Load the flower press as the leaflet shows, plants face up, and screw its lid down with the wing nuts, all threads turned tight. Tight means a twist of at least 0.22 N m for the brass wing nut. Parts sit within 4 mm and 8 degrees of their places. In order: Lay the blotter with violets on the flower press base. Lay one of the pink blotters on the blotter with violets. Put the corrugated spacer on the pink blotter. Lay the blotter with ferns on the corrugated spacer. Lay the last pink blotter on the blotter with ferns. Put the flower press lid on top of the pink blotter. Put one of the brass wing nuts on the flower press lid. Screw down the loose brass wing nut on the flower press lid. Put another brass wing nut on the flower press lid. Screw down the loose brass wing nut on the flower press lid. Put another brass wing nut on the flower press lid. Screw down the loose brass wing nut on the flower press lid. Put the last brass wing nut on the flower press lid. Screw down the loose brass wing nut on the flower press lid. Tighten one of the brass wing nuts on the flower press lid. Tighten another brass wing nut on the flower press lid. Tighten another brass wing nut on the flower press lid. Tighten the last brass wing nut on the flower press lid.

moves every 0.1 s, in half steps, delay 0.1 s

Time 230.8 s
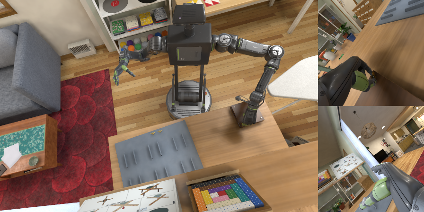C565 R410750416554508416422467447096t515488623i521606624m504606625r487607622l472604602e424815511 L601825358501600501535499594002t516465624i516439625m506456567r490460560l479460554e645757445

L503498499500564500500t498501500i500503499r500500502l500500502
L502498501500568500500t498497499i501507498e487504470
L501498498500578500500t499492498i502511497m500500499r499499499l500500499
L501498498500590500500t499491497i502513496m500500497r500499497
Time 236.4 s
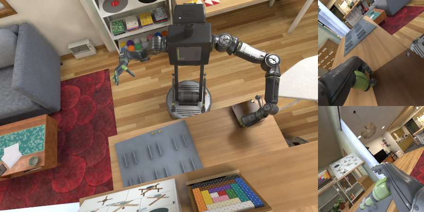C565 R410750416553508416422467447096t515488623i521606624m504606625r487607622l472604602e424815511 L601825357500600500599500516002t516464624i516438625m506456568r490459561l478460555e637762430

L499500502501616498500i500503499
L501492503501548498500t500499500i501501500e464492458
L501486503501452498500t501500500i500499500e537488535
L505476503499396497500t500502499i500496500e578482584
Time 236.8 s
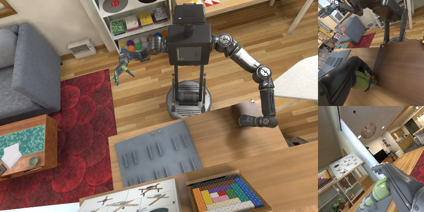C565 R410750415553508416422468447096t515488623i521606624m504606625r487607622l472604602e424815511 L601825357499600500587501451003t516465624i516439625m506456568r490459560l478460555e624764414

L506470506498382499500t500505500i499497500m500500501r500500501l500500501e582478602
L501476505499386502500t499505500m500501503r500500502l500500502e566480598
L496488502499394502500t500504500m500501504l501501503e549480583
L496496500497404501500t500501500r500500502l501501503e536476569
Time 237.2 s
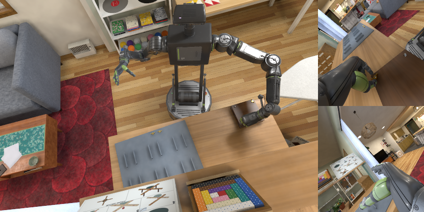C565 R410750416554508416422467447096t515488623i521606624m504606625r487607622l472604602e424815511 L602820358501600501596499528008t515469624i515436625m506456569r490459561l478460555e639760433

L497498501497418501500m500500502r500500502
L496496502499428502500m500500502r500500502l500500502
L496498502499430502500m500500502r500500502
L497498501499432502500r500500502
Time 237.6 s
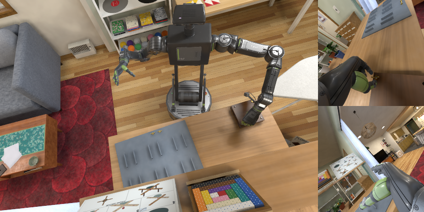C565 R410750416554508416422467447096t515488623i521606624m504606625r487607622l472604602e424815511 L601820358501600501556499583008t515470624i515436625m507457572r490459564l478461559e645756445

L499498502499432502500t500501500m500499502
L499498502499430502500
L498498499500428500500
L498498499500420500500
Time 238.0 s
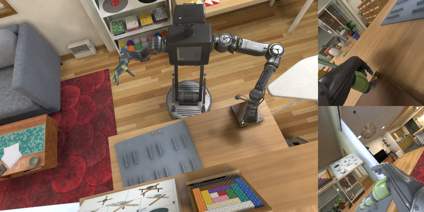C565 R410750416554508416422467447096t515488623i521606624m504606625r487607622l472604602e424815511 L601820358500600500515500599009t515470624i515436625m507457574r490459566l478461559e645756446

L499498497500410500500
L499498497500400500500
L498498499500388500500
L500500500500380500500
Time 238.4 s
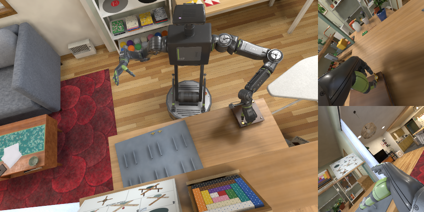C565 R410750416553508416422467447096t515488623i521606624m504606625r487607622l472604602e424815511 L601820358500600500443500582010t515471624i515436625m507457574r490459566l478461559e639760432

L500502500502380501500e433520411
L499502502503410499500
L499498502501456498500
hold
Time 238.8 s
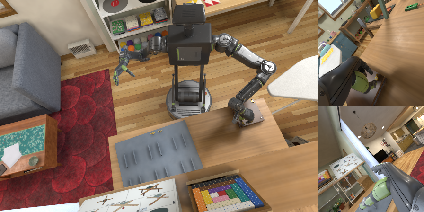C565 R410750416553508416422467447096t515488623i521606624m504606625r487607622l472604602e424815511 L601820358500600500404500526010t515471624i515436625m507457574r490459566l478461559e630763420

hold
hold
hold
L498518499500508500500
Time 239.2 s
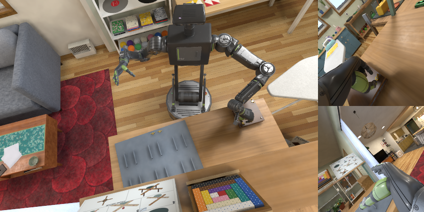C565 R410750416554508416422467447096t515488623i521606624m504606625r487607622l472604602e424815511 L601820358500600500402500521010t515471624i515436625m507457574r490459566l478461559e629763419

L497534501500522500500t500497500i500503500
L499526502500558500500t500492498i501507498m500500499l501500499
L502508501500596500500t500498500i500502500m499500500l501500500
L501498503500614500500t501490497i502509497m500500499r500500499l500500499
